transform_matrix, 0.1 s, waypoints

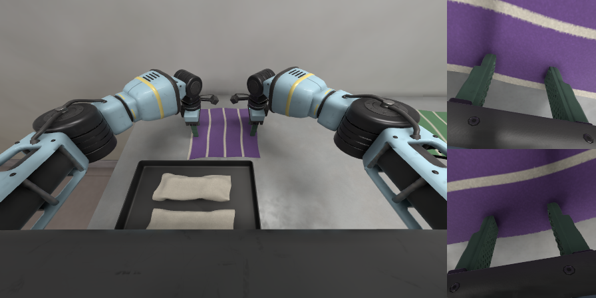R 641 -123 814, 0 0 -100, 100 0 0, 56. L 636 115 814, -1 1 -100, -100 0 1, 55. Base. Head 0 55. Camera 181 0 1310, 57 0 -82, 0 -100 0
right matrix: -0.003 1.000 -0.003 0.641 1.000 0.003 -0.001 -0.123 -0.001 -0.003 -1.000 0.814; gripper: 0.056
left matrix: 0.004 -1.000 -0.007 0.636 -1.000 -0.004 0.005 0.115 -0.005 0.007 -1.000 0.814; gripper: 0.055
base: 0.000 0.000 0.000
head: -0.001 0.960

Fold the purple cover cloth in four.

right matrix: -0.008 1.000 -0.015 0.641 1.000 0.008 0.000 -0.123 0.000 -0.015 -1.000 0.810
left matrix: 0.003 -1.000 -0.002 0.636 -1.000 -0.003 0.002 0.115 -0.002 0.002 -1.000 0.810
head: 0.013 0.951
